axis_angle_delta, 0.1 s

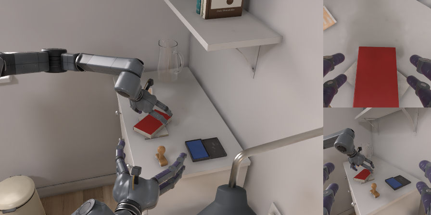R 606 -221 262, 47 88 -7, 88 -47 -4, 151, tips 22 -87 176, 22 87 176, -22 87 176, -22 -87 176. L 711 218 76, 44 37 -82, 64 -77 0, 120, tips 22 69 176, 22 -69 176, -22 -69 176, -22 69 176. Camera 495 -802 867, 19 78 -59, 97 -24 0

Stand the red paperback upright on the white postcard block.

right position: 0.0 0.0 0.0
left position: 0.1 0.0 -2.4; rotation: 0.17 0.41 -0.90 0.3; gripper: 12.0; thumb: 0.0 0.0 0.0; middle: 0.0 0.0 0.0; ring: 0.0 0.0 0.0
